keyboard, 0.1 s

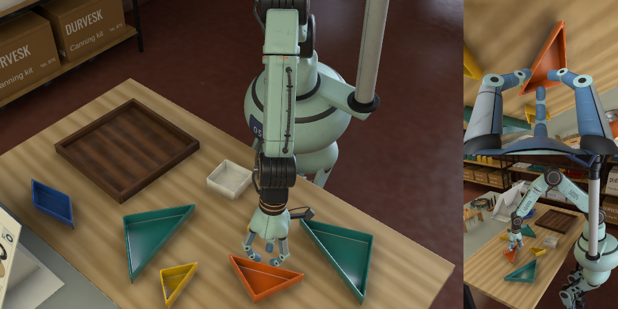R 87 1052 745, -4 99 -15, -30 -16 -94, 29, tips 0 -26 146, 18 10 145, -18 11 145. Base. Camera 1130, 0 70 72, 100 -1 0

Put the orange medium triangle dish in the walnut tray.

> z9 thumb 0 3 0 index -3 -2 0 middle 3 -2 0
